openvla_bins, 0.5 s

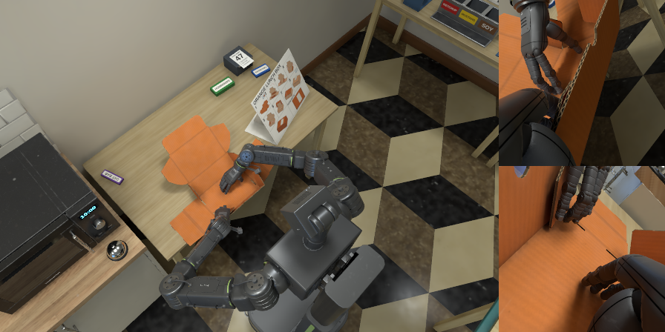R -72 92 1830, 0 49 87, -78 55 -31, 81, tips 13 -7 104, 18 89 104, 4 89 105, -11 90 102, -24 88 86. L -97 239 1735, 2 47 88, -1 88 -47, 81, tips 13 10 103, 18 -92 103, 3 -90 105, -11 -90 102, -24 -87 86. Base. Camera 2437, -2 -48 -87

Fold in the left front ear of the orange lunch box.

128 128 128 128 128 128 255 128 128 128 128 128 128 128 128 128 128 128 128 128 128 128 114 126 123 136 99 78 255 128 128 128 128 129 128 128 128 128 128 128 128 128 128 128 128 128 128
